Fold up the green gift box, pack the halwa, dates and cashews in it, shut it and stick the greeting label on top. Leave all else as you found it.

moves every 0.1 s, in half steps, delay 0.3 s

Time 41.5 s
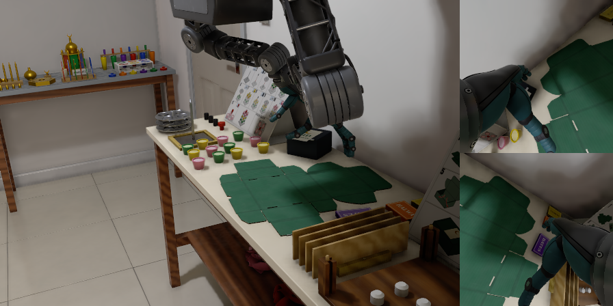C520 R549610559467593485594534504096t515464606i521630607m504630608r487631604e541552474 L543612624479598498408479467096t516536608i521372608m504374612r487374608e471546686

R499554503497500499500t501509509i500496503m500498502r500494505 L496552502t499488510i500512510r500511509
R496584505t500507505i500496502m500498500r500495504 L495582503t500488509i500512509m500513509r500512509
R496594505t500501501i500495504m500495504r500496503 L496594505t500490506i500513508m500513508r500512508
R496596502t499500500i500497503m500496504e495510516 L496596505i500513508m500512507r500512507e504516478
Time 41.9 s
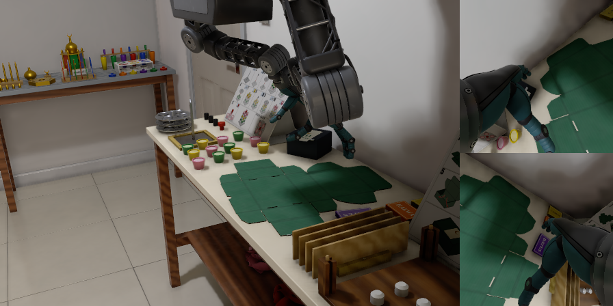C520 R549612559467593484594534504096t515467609i521625611m504626612r487626609e540552474 L542614624479598498408479467096t515533610i521375612m504375614r487375610e470546686

R496596502t500500501i500497503 L496596502i500511507m500512506r500512506e508518476
R499576503t500502501i500498501m500497502 L497578504t500497502i500512504m500512502r500512502
R499540503502498499500t500503502i500498502 L498540501t500496503i500512502m500512501r500511501
L498510501t500492505i500510501m500512500r500512500
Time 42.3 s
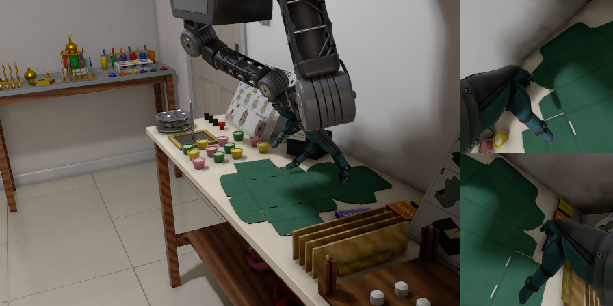C520 R548629560467593483594534503096t515471613i521621614m504623615r487621612e538555477 L542631625479598498408479467096t515522618i521389621m504389623r487389619e470550682

Ri500499501 Lt500491504i500507500m500510500r500510500
Rt500502501i500496502m500498501 Lt500486504i500504500m500505500r500505500
R500500500t500511505i500491504m500495502 Lt500487502i500504500m500503500r500503500
Rt500500499i500501499m500500501 Lt500490501i500503500r500502500
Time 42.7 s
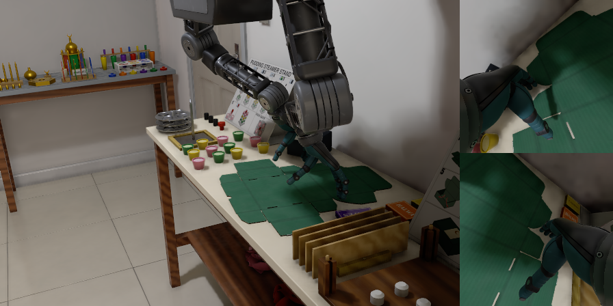C520 R548639560467593483594534504096t515474615i521619616m504620617r487620613e538556480 L541641625479598498408479467095t515516622i521405626m504406626r487405622e471552679

Rt500498499m500501500 Lt500498500i500502500
Rm500503499 Lt500489501i500508500m500505499r500501500
Ri500502499 Lt500496500i500501500m500501500
Lt500498499
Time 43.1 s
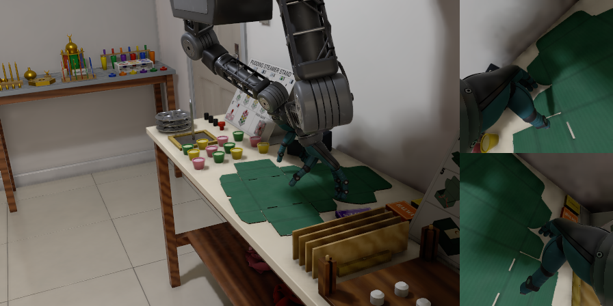C520 R548639560468593483594534504096t515479617i521615618m504618618r487620613e538556480 L541641625479598498408480467076t515501625i521410625m504410625r488410622e471552679

Lt500501499
R500506500 L500508500t500496500i500503500m500501500
R500514500 L500516500t500499500i500499500m500499500
R500518500 L499518498i500499500
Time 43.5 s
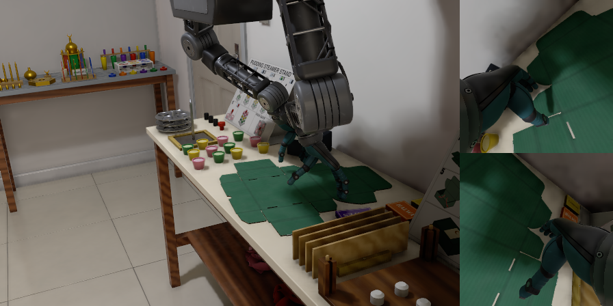C520 R548639560468593483594534504096t515475616i521619616m504620618r487620613e538556480 L541641625479598498408479467070t515497625i521412626m504412625r488410622e471552679

R500516500 L499514498
R498514501 L500514500
R498512501 L498514501
R499508498
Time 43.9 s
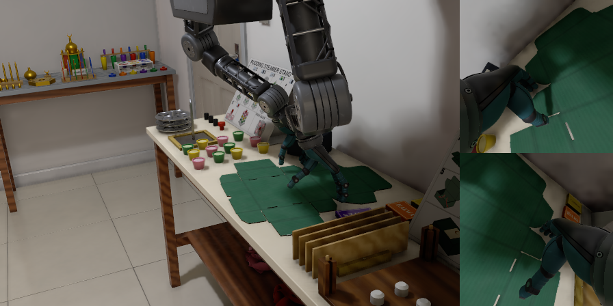C520 R548642560467593483594534504096t515475616i521619616m504620617r487620613e537557480 L541644625479598498408480467069t515495625i521412626m504411625r488410622e471552678

hold
hold
hold
R496504500 L492504497
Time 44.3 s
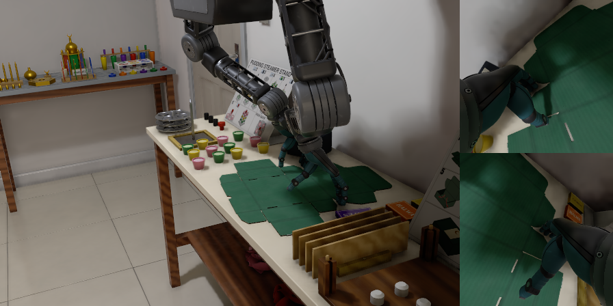C520 R548644560468593483594534504096t515475616i521619616m504620617r487620613e537557481 L541646625479598498408480467070t515496624i521411625m504411625r488410622e471553678

R490506498 L485504497501498502500
R481506494 L473504492499496503500
R474504489499496503500 L462504488499494503500
R464504483499492503500m501497501 L448504482499492503500
R457504478499488503500 L436504477501490502500i501503500e472500494
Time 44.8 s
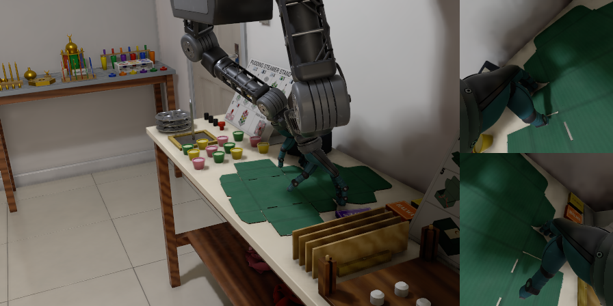C520 R548644560468593484594533504096t515475616i521619616m503620617r487620613e536557481 L541646625480598498408480467070t515496624i521410625m504411625r488410622e470553677

R450504474499486503500i500499501 L431504476501488502500
R449504472499484503500m500497502 L431504476499488503500i500504500
R445504473499484503500m500497502 L431504476499488503500
R445504473500486504500i500497501e494488480 L430504474499488503500i500504501
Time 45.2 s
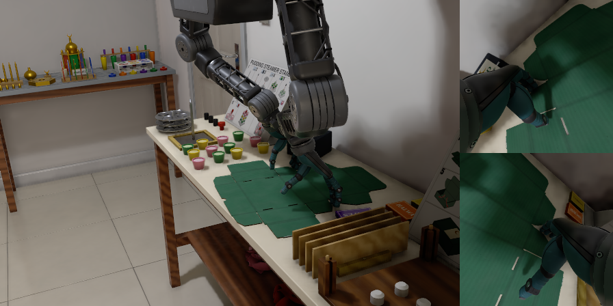C520 R542645557469593482594532509096t515475616i521620616m504621616r487620613e535556479 L532646622480598497410480461071t515496624i521408625m504411625r488410622e465553676

R444504475500490504500e493490483 L429504472499490503500i500504501
R448504475m500496502e491492487 L431504473499492503500
R449504480 L431504473
R453504480i501499500 L437506475
